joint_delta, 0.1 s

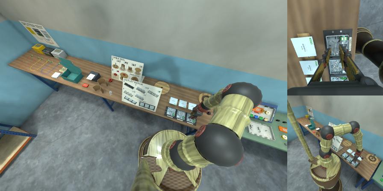R joints 41 12 68 80 0 20 -112, 376 -304 907, 0 -1 -100, -95 32 -1, 30. Torso joints 408. Base. Camera 43 189 1883, 50 2 -87, 3 -100 0

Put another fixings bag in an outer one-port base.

R505495510504534475463497 B500500500
